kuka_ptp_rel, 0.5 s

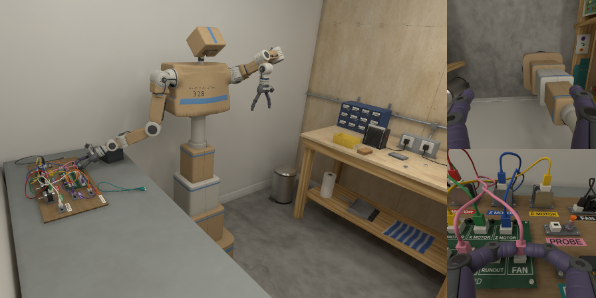R joints 3 5 122 70 -24 -12 77, -85 -768 42, -4 -91 -42, -100 4 2, 6, tips 0 -12 129, 0 10 130. L joints 130 40 -104 123 -83 32 -99, 313 264 379, 0 0 -100, 0 -100 0, 126, tips 0 75 146, 0 -74 147. Torso joints 717. Base. Camera 1571 -1013 814, -72 57 -38, 60 80 6

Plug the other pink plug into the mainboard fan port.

R: PTP_REL {A1 -0.41, A2 0.88, A3 -0.50, A4 -0.71, A5 0.79, A6 -2.35, A7 -0.08}
R: GRIP(0.0)
R: SET_thumb({thumb_x 0.0, thumb_y 0.1, thumb_z 1.6})
L: PTP_REL {A1 0.02, A2 -0.02, A3 0.03, A4 0.04, A5 0.00, A6 0.03, A7 0.06}
